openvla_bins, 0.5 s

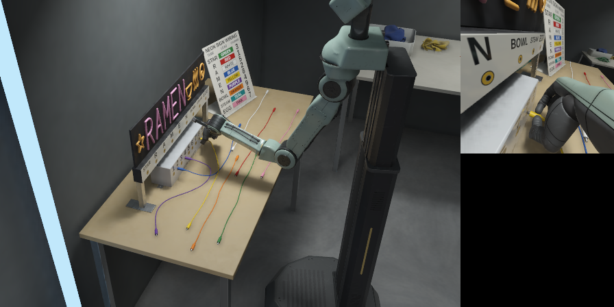R -126 -65 2485, -40 63 66, 32 -58 75, 0, tips 22 42 129, 25 66 131, 8 54 76, -14 52 68. Base. Camera 2305, 0 -81 -59

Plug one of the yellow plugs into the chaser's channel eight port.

121 127 130 128 128 128 0 129 134 125 129 123 124 128 128 127 128 128 127 128 128 128
